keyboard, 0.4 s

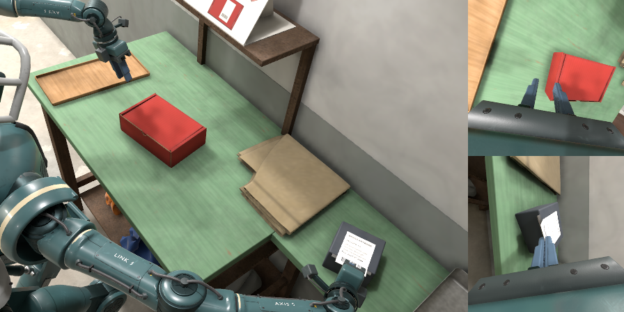R 370 888 501, 42 47 78, 22 -88 42, 1. L -254 832 1094, 30 95 -3, 73 -26 -63, 30. Base. Camera 1780, 8 72 68, 99 -11 0

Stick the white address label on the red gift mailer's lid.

R> a1 r3 s2 x1
